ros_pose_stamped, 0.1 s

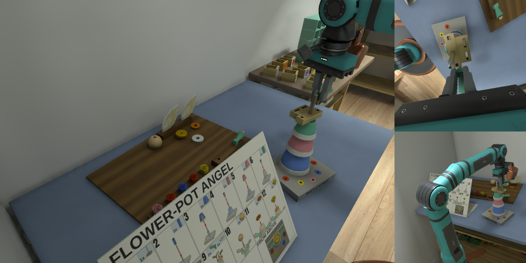R 532 -65 267, -1 -6 -100, 99 -17 1, 14. Base. Camera 309 607 586, 59 -56 -58, -68 -73 1
pose: {position: {x: 0.5323, y: -0.0655, z: 0.2672}, orientation: {x: 0.765, y: 0.643, z: -0.022, w: 0.022}}
gripper: {position: 0.0141}
base: {forward: 0.0000, left: 0.0000, turn_left: 0.000}

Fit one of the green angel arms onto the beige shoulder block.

pose: {position: {x: 0.5231, y: -0.0640, z: 0.2614}, orientation: {x: 0.765, y: 0.643, z: -0.024, w: 0.022}}
gripper: {position: 0.0091}
